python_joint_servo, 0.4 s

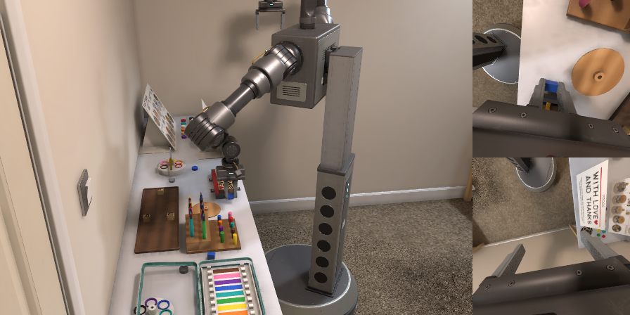R joints 168 45 -130 125 -84 52 -150, 342 -351 1389, 0 0 -100, 84 54 0, 110. L joints 39 60 -92 127 -62 -47 88, 230 337 832, 0 0 -100, 84 54 0, 24. Torso joints 876. Base. Camera -449 1698 1706, 39 -82 -42, -90 -43 -1
right.servo_j([2.932, 0.785, -2.268, 2.175, -1.468, 0.916, -2.609])
right.gripper.move(0.110)
left.servo_j([0.681, 1.040, -1.610, 2.210, -1.077, -0.823, 1.530])
left.gripper.move(0.024)
torso.move(0.876)
base.move(0.000, 0.000, 0.000)

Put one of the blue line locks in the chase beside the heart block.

right.servo_j([2.930, 0.785, -2.269, 2.173, -1.468, 0.914, -2.612])
left.servo_j([1.001, 0.894, -1.790, 2.284, -1.274, -0.701, 1.891])
left.gripper.move(0.000)
